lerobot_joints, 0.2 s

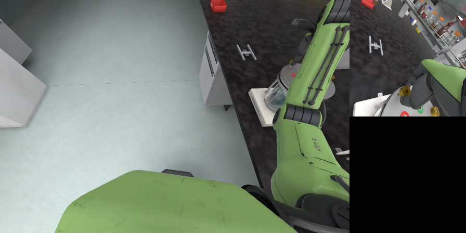R joints 55 26 79 -101 12, 640 -424 1054, -5 -12 -99, 85 -52 3, 11, tips 16 28 124, 16 64 125, 6 45 63, -10 43 56. Torso joints 669. Base. Camera 115 8 1407, 48 6 -87, 13 -99 0
{"j1.pos": 55.3, "j2.pos": 26.5, "j3.pos": 79.3, "j4.pos": -100.8, "j5.pos": 11.8, "grip.pos": 12, "thumb_x.pos": 16.0, "thumb_y.pos": 28.4, "thumb_z.pos": 124.3, "index_x.pos": 15.5, "index_y.pos": 64.3, "index_z.pos": 125.3, "middle_x.pos": 6.3, "middle_y.pos": 44.6, "middle_z.pos": 62.6, "ring_x.pos": -9.9, "ring_y.pos": 43.1, "ring_z.pos": 56.0, "t1.pos": 669.5, "forward.pos": 0.0, "left.pos": 0.0, "turn_left.pos": 0.0}

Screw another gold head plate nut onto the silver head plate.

{"j1.pos": 53.8, "j2.pos": 26.6, "j3.pos": 79.7, "j4.pos": -99.7, "j5.pos": 13.0, "grip.pos": 0, "thumb_x.pos": 17.2, "thumb_y.pos": 41.6, "thumb_z.pos": 121.1, "index_x.pos": 17.2, "index_y.pos": 52.0, "index_z.pos": 121.6, "middle_x.pos": 6.2, "middle_y.pos": 44.2, "middle_z.pos": 63.3, "ring_x.pos": -9.9, "ring_y.pos": 43.1, "ring_z.pos": 56.0, "t1.pos": 669.5, "forward.pos": 0.0, "left.pos": 0.0, "turn_left.pos": 0.0}
